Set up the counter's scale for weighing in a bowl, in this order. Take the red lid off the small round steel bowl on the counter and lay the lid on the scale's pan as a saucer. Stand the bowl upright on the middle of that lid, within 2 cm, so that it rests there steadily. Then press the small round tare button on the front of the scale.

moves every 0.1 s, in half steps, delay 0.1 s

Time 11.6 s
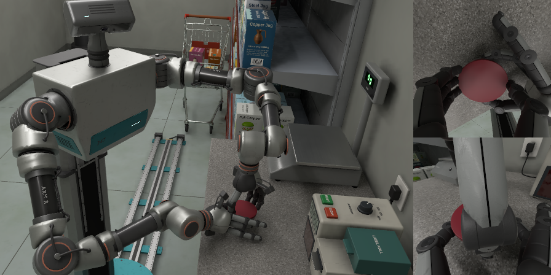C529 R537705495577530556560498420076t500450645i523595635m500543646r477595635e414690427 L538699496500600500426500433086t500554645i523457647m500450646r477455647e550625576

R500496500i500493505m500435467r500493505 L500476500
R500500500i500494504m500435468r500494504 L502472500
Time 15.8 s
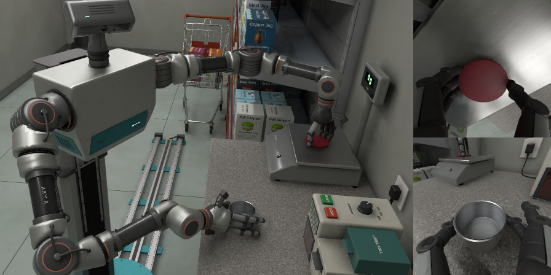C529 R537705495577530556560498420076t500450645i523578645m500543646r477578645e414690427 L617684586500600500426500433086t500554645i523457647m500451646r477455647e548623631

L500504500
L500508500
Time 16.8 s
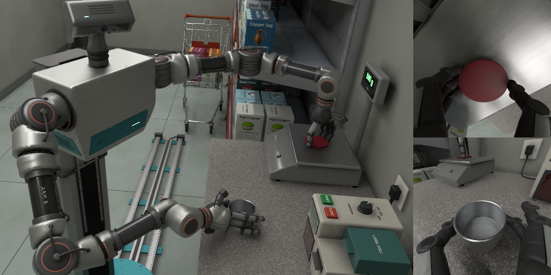C529 R537702495577530556560497420076t500450645i523578645m500543646r477578645e414690426 L617684586500600500426501433091t500557644i523455647m500449647r477453647e548623631

R500482500 L502502501t500501500i500498500m500498500r500498500
R500478500 L500500502t500501500i500497500m500497500r500497500
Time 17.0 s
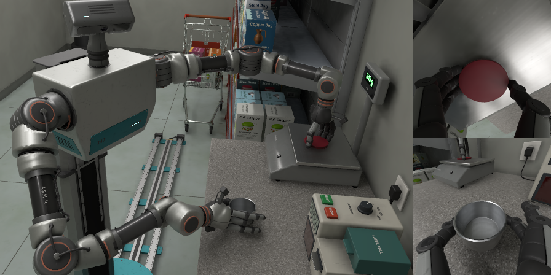C529 R537700495577530556560497420076t500450645i523578645m500543646r477578645e414689426 L617684586500600500426500433092t500558644i523454647m500448647r477452647e548622631

R500476502 Lt500506500i500487500m500492500r500489500
R500474500 Lt500509500i500481499m500490500r500483499
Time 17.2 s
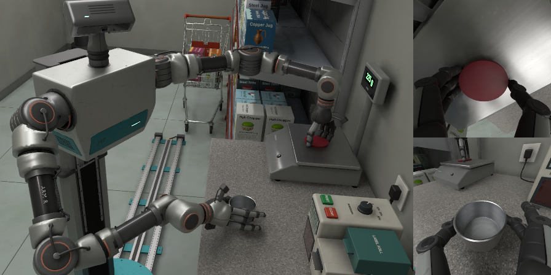C529 R537698495577530556560498420076t500450645i523578645m500543646r477578645e415688426 L617684586500600500426500433096t500559645i523451647m500445647r477449647e548622631

R500470500 Lt500505501i500481499m500493500r500484499
R500468500 Lt500501500i500491499m500498499r500494499
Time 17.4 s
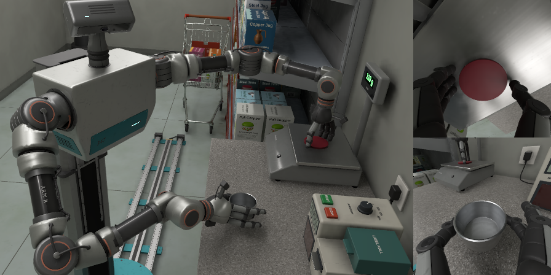C529 R537694495577530556560497420076t500450645i523578645m500543646r477578645e415688425 L617684586500600500426500433108t500564645i523436646m500439647r477436646e548622631

R500468500e510484489 L500498500i500501500r500501500
R500470500 L500494500t500499500
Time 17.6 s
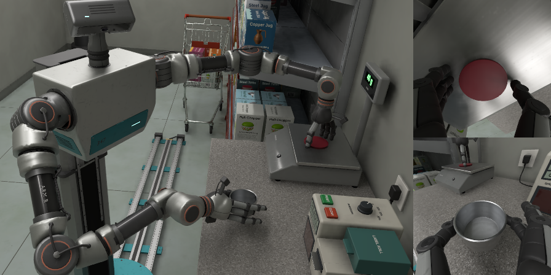C529 R537691495577530556560498420076t500450645i523578645m500543646r477578645e416686424 L617684586500600500426500433105t500562645i523436646m500440646r477437646e548623631

R500470500 L500480500
R500470500 L498462499i500502500
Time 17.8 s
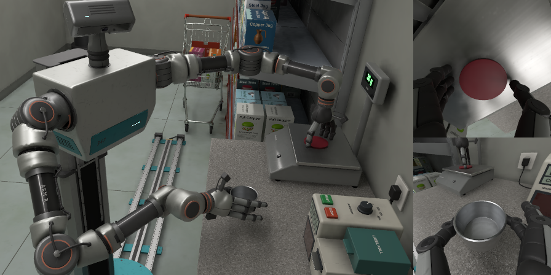C529 R537687495577530556560498420076t500450645i523578645m500543646r477578645e417685423 L617681586500600500426500433105t500563645i523438646m500440646r477438646e548622631

R500472500 L485446500r500501500
R498472500 L469438501
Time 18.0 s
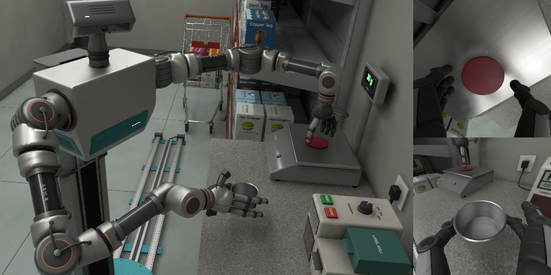C529 R537684495577530556560498420076t500450645i523578645m500543646r477578645e418684423 L615675586500600500426500433106t500563645i523439646m500440646r477439646e547620632

R498472500 L443452504
R500474500 L417472506
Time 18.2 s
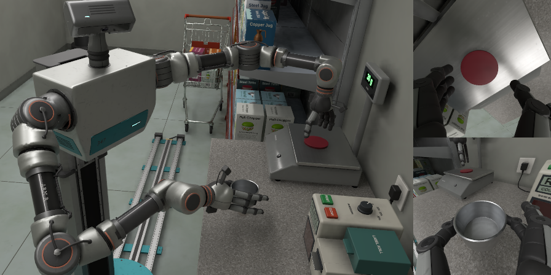C529 R537681495577530556560498420076t500450645i523578645m500543646r477578645e418683422 L608670586501600500426500433106t500563645i523439646m500440646r477439646e545618637

R500476500 L405488507
R500478502 L401498508
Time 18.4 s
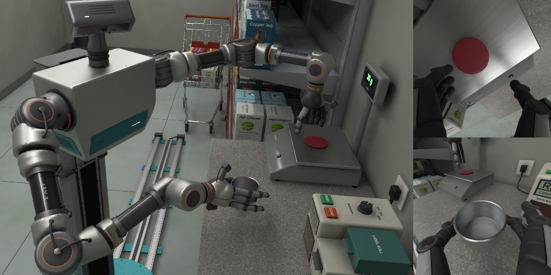C529 R537679495577530556560498420076t500450645i523578645m500543646r477578645e419682422 L600669587501600500426501433106t500563645i523439646m500440646r477439646e541618645

R500480500 L401500506
R500482500 L400500505
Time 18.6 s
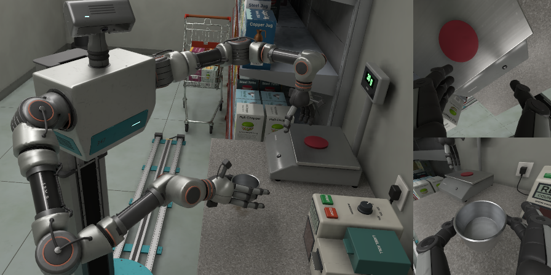C529 R537677495577530556560497420076t500450645i523578645m500543646r477578645e420681421 L586669588501600500426501433106t500563645i523439646m500440646r477439646e537619652

R500482500 L398500505
R500484500 L399500507
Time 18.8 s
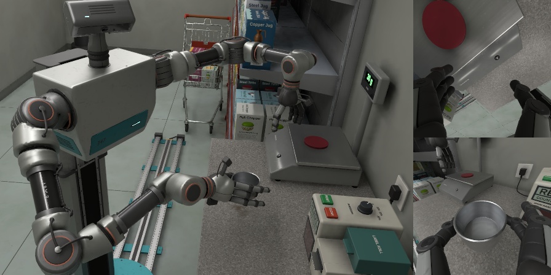C529 R537675495577530556560498420076t500450645i523578645m500543646r477578645e420680421 L578669588501600500426501433106t500563645i523439646m500440646r477439646e533621658

R500484500 L401498506
R500484500 L400498505
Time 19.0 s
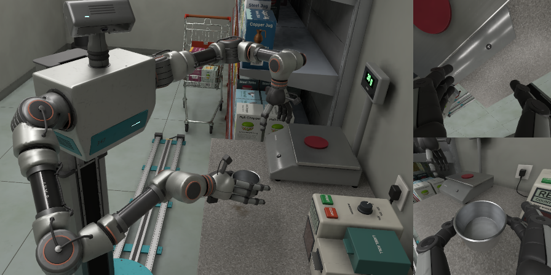C529 R537674495577530556560498420076t500450645i523578645m500543646r477578645e421679421 L567668589501600500426501433106t500563645i523439646m500440646r477439646e529622662

R500486500 L402500504
R500490500 L408500504
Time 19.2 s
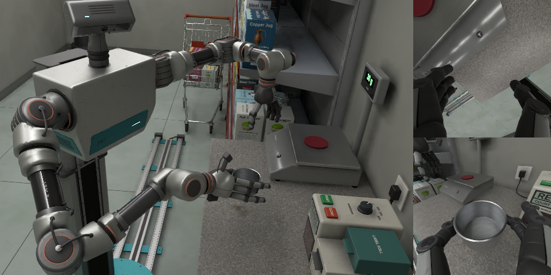C529 R537672495577530556560498420076t500450645i523578645m500543646r477578645e421679420 L554668590501600500426501433106t500563645i523439646m500440646r477439646e526623666

R498492500 L417500506
R498492500 L425500504
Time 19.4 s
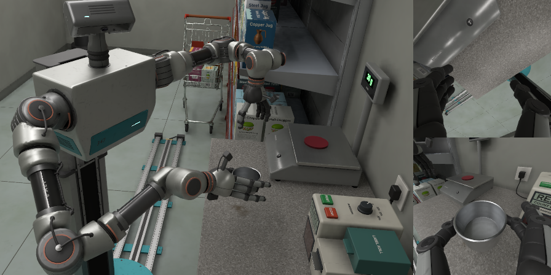C529 R537671495577530556560498420076t500450645i523578645m500543646r477578645e421678420 L547668590501600500426501433106t500563645i523439646m500440646r477439646e523624669

R500494500 L435500504
L445500503
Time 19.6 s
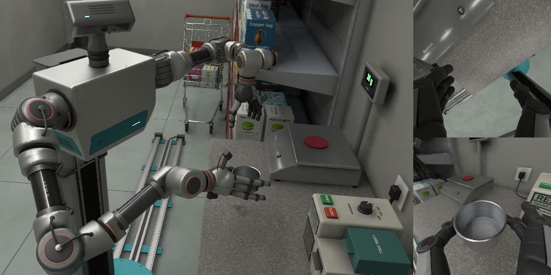C529 R537670495577530556560497420076t500450645i523578645m500543646r477578645e421678420 L539668591501600500426501433106t500563645i523439646m500440646r477439646e521625670

L453500503
L463500501
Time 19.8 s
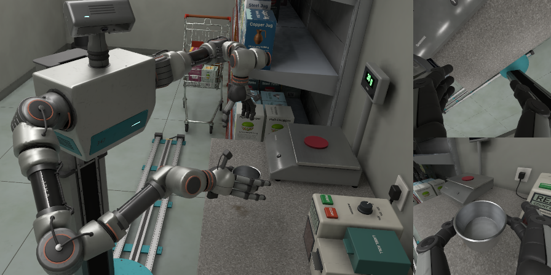C529 R537670495577530556560498420076t500450645i523578645m500543646r477578645e421678420 L534668591501600500426501433106t500563645i523439646m500440646r477439646e519625672

L480500501
hold
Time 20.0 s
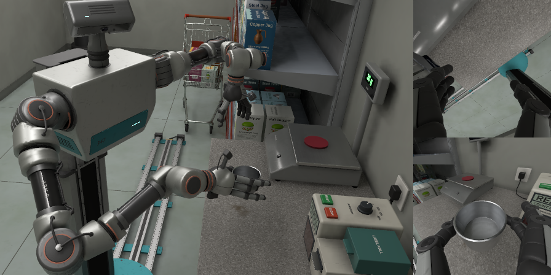C529 R537670495577530556560497420076t500450645i523578645m500543646r477578645e421678420 L532668591501600500426500433106t500563645i523439646m500440646r477439646e519625672

hold
hold
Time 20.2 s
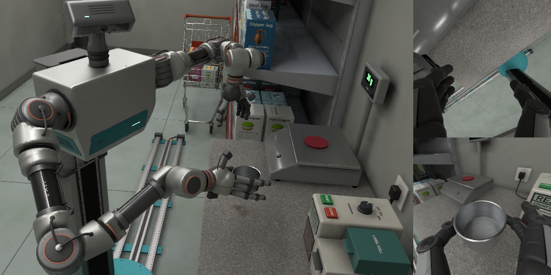C529 R537670495577530556560498420076t500450645i523578645m500543646r477578645e421678420 L532668591500600500426500433106t500563645i523439646m500440646r477439646e519625672

B499503504
B494510517
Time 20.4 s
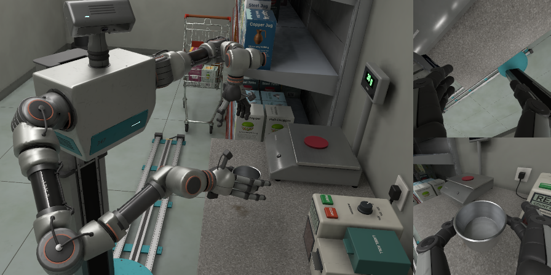C529 R537671496576530557561498420076t500450645i523578645m500543646r477578645e422678421 L531668593500600500427500432106t500563645i523439646m500440646r477439646e519625673

B488520534
B484530549
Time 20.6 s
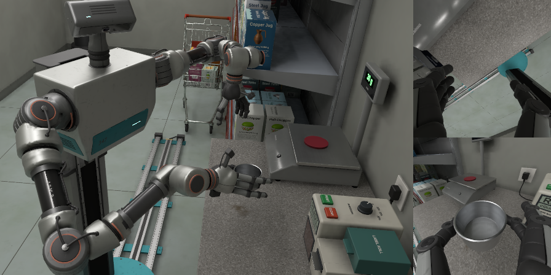C529 R540671505574529561564498423076t500450645i523578645m500543646r477578645e429678426 L530668601500600501429501429106t500563645i523439646m500440646r477439646e513625682

B482536559
L500502508 B482539563
